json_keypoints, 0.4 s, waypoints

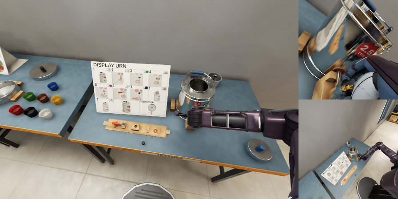R 492 -164 97, 5 -7 -100, 91 -42 8, 25, tips 11 18 104, 20 55 105, 5 56 105, -8 36 47, -18 35 42. Base. Camera 126 8 672, 62 10 -78, 15 -99 0
{"arm": {"points": [486.3, -155.1, 216.7, 471.7, -154.6, 95.5, 512.7, -173.4, 98.9], "thumb": [10.7, 18.0, 104.2], "index": [19.8, 55.4, 105.5], "middle": [4.8, 56.2, 104.5], "ring": [-8.3, 36.0, 46.6], "little": [-18.1, 35.0, 42.4]}, "base": [0.0, 0.0, 0.000]}

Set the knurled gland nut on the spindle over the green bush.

{"arm": {"points": [492.0, -154.0, 218.6, 482.9, -153.8, 97.9, 502.1, -178.2, 100.4], "thumb": [14.0, 33.4, 100.5], "index": [18.9, 48.9, 103.1], "middle": [4.7, 48.3, 101.5], "ring": [-8.5, 35.3, 47.3], "little": [-17.7, 34.7, 42.8]}, "base": [-0.6, 0.5, 0.000]}
